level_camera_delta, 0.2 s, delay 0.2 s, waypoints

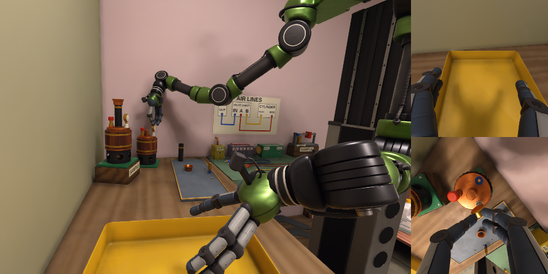R -261 129 1057, 0 100 1, 35 0 94, 7, tips 0 -13 145, 12 12 146, -12 11 147. L 3 212 294, -81 58 -9, -9 3 100, 126, tips 0 75 145, 12 -74 147, -12 -74 147. Base. Camera 361, 1 18 98, 100 -6 0

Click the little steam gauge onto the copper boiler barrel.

R501508500500500500501t500500500i500499499m500500500 L500500500 B500500500
